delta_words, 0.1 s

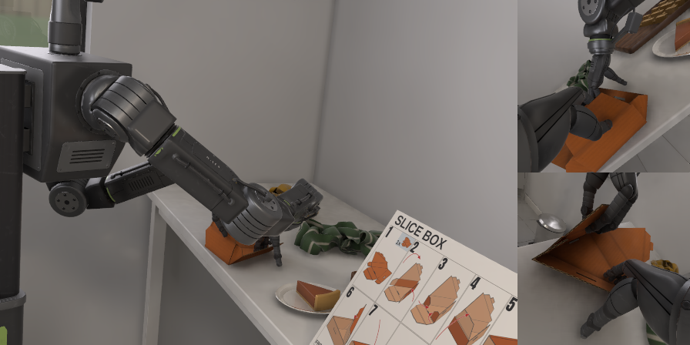R 84 596 1659, 0 100 0, -55 0 84, 81, tips 13 -9 104, 18 87 105, 3 89 105, -10 88 102, -23 86 87. L -24 547 1654, 12 99 -7, -94 9 -34, 0, tips 15 -37 102, 16 -46 105, 3 -45 104, -10 -43 102, -23 -43 92. Base. Camera 1469, 2 23 97, 99 -10 0

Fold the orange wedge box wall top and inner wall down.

R right 2 down 4 near 2 tipnear 1 close 11t500500501i500500500m500489502r500499500l500500501 L down 1 away 1 tipaway 0 open 1t500486493i500513495m500502499r500502499l501501500 B500500500
